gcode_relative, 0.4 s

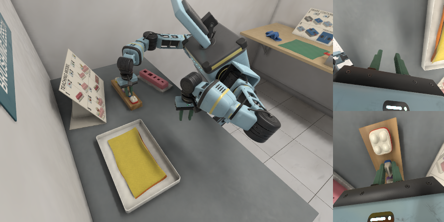R 604 -23 53, 1 0 -100, 96 29 1, 18. L 372 331 133, 1 0 -100, 98 -18 1, 35. Base. Camera 654 864 751, -23 -68 -70, -96 29 4

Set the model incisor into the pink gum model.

T1 G91 G1 X0.0 Y-0.3 Z25.0 A0.0 B0.0 C0.0 S0.0
